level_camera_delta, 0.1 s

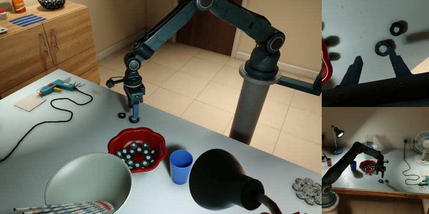R -103 652 787, -4 100 -2, -36 0 93, 56. Camera 1472, 1 63 78, 100 -1 0

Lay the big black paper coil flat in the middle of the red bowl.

R497525517498500506500
